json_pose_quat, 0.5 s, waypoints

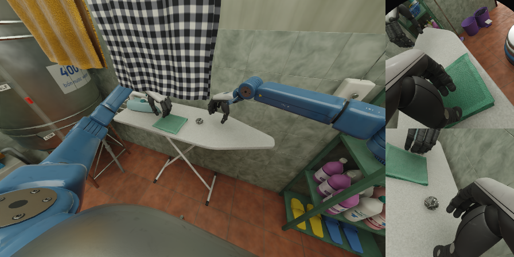R 807 142 986, 5 9 -99, 54 83 11, 80, tips 21 16 177, 30 117 178, 6 117 178, -18 118 173, -39 121 155. L 743 516 947, -1 -4 -100, 1 100 -4, 36, tips 21 -38 177, 30 -95 178, 6 -96 178, -17 -97 173, -39 -99 155. Camera 138 35 1458, 70 28 -66, 37 -93 0
{"right": {"position": [0.807, 0.142, 0.986], "rotation": [0.011, 0.284, 0.957, 0.052], "gripper": 0.080, "thumb": [0.021, 0.016, 0.177], "index": [0.030, 0.117, 0.178], "middle": [0.006, 0.117, 0.178], "ring": [-0.018, 0.118, 0.173], "little": [-0.039, 0.121, 0.155]}, "left": {"position": [0.743, 0.516, 0.947], "rotation": [0.004, -0.003, -1.000, 0.020], "gripper": 0.036, "thumb": [0.021, -0.038, 0.177], "index": [0.030, -0.095, 0.178], "middle": [0.006, -0.096, 0.178], "ring": [-0.017, -0.097, 0.173], "little": [-0.039, -0.099, 0.155]}}

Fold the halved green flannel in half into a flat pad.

{"right": {"position": [0.808, 0.143, 0.984], "index": [0.030, 0.118, 0.178]}, "left": {"position": [0.742, 0.508, 0.908], "rotation": [0.006, -0.003, -1.000, 0.016], "gripper": 0.038, "thumb": [0.021, -0.036, 0.177], "index": [0.030, -0.096, 0.178], "middle": [0.006, -0.097, 0.178], "ring": [-0.017, -0.098, 0.173], "little": [-0.039, -0.100, 0.155]}}
